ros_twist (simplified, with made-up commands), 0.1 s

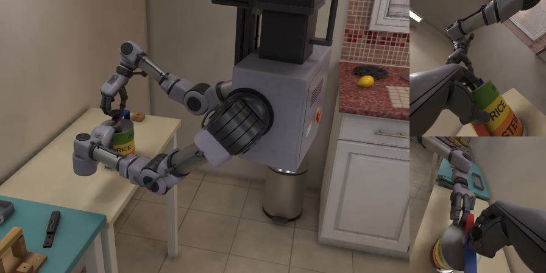R 665 -183 210, 0 -1 -100, 35 94 0, 28, tips 15 25 124, 22 68 125, 5 68 125, -11 40 63, -27 38 57. L 625 -116 132, 18 -78 -60, -14 58 -80, 61, tips 14 -9 125, 24 -85 126, 5 -84 125, -11 -40 66, -27 -37 60. Base. Camera -269 1056 932, 37 -80 -48, -90 -43 2

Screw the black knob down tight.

right_twist: {linear: {x: 0.000, y: 0.000, z: 0.000}, angular: {x: 0.04, y: 0.00, z: -2.01}}
right_gripper: {position: 0.013}
right_thumb: {thumb_x: 0.000, thumb_y: 0.000, thumb_z: 0.000}
right_index: {index_x: 0.000, index_y: 0.009, index_z: -0.001}
right_middle: {middle_x: 0.000, middle_y: 0.000, middle_z: 0.000}
right_ring: {ring_x: 0.000, ring_y: -0.003, ring_z: -0.010}
right_little: {little_x: -0.001, little_y: 0.000, little_z: -0.016}
left_twist: {linear: {x: 0.000, y: 0.000, z: 0.000}, angular: {x: 0.00, y: 0.00, z: 0.00}}
left_gripper: {position: 0.057}
left_thumb: {thumb_x: 0.000, thumb_y: 0.000, thumb_z: 0.000}
left_index: {index_x: 0.000, index_y: 0.000, index_z: 0.000}
left_middle: {middle_x: 0.000, middle_y: 0.000, middle_z: 0.000}
left_ring: {ring_x: 0.000, ring_y: 0.000, ring_z: 0.000}
left_little: {little_x: 0.000, little_y: 0.000, little_z: 0.000}
cmd_vel: {linear: {x: 0.000, y: 0.000}, angular: {z: 0.00}}
